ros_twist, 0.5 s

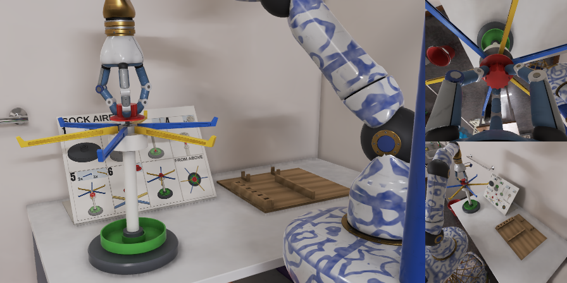R 506 272 1086, -1 -2 -100, -87 -50 2, 32, tips 0 -22 145, 23 13 146, -20 12 146. Base. Camera -266 741 1217, 72 -66 -22, -68 -73 -1

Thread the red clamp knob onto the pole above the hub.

twist: {linear: {x: 0.000, y: 0.000, z: -0.008}, angular: {x: 0.00, y: 0.00, z: 0.00}}
gripper: {position: 0.018}
thumb: {thumb_x: 0.002, thumb_y: 0.000, thumb_z: 0.000}
index: {index_x: 0.000, index_y: -0.002, index_z: -0.002}
middle: {middle_x: 0.001, middle_y: 0.004, middle_z: 0.000}
cmd_vel: {linear: {x: 0.000, y: 0.000}, angular: {z: 0.000}}
